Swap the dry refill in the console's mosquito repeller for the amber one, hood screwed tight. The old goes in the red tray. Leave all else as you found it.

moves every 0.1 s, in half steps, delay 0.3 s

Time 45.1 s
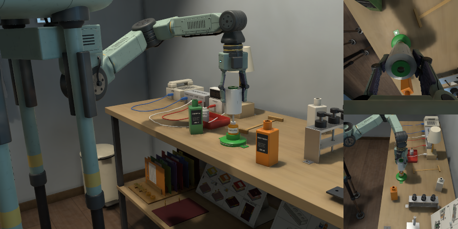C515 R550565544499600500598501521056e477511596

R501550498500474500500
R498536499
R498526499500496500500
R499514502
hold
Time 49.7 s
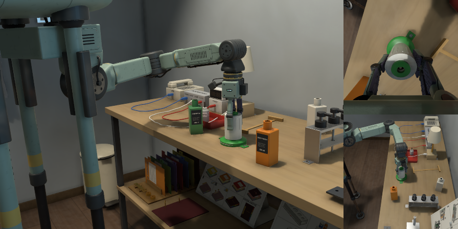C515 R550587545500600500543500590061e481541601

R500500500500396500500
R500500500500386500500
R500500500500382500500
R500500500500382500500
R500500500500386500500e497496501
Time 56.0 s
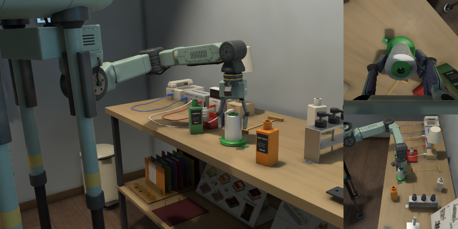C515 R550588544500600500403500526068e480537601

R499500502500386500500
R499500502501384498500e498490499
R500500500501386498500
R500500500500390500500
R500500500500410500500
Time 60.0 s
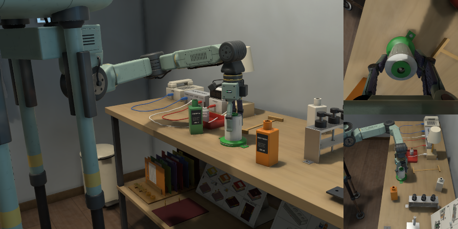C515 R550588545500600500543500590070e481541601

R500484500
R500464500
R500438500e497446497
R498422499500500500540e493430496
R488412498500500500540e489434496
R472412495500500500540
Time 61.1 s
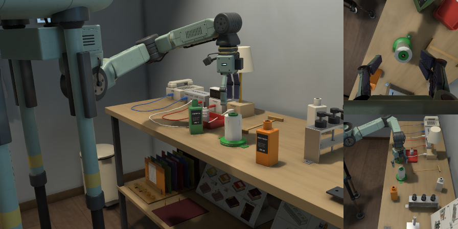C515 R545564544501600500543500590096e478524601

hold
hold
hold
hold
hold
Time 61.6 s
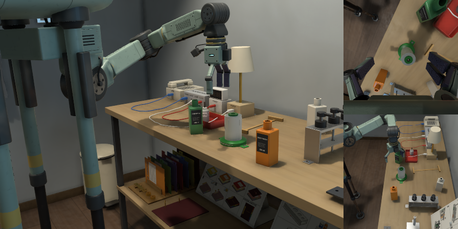C515 R536558542501600500543500590120e473521602

hold
hold
hold
hold
hold
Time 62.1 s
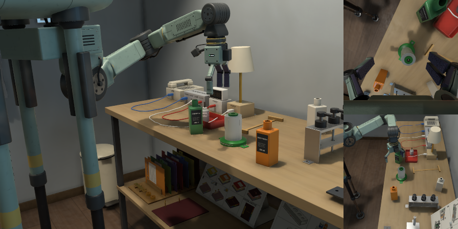C515 R536558542500600500543500590120e473522602

hold
hold
hold
hold
hold
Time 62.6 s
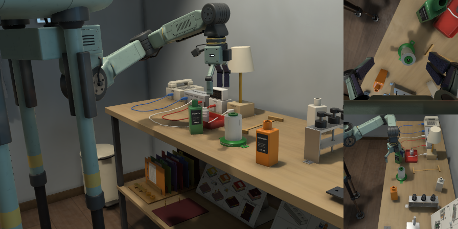C515 R536558542500600500543500590120e473522602

done
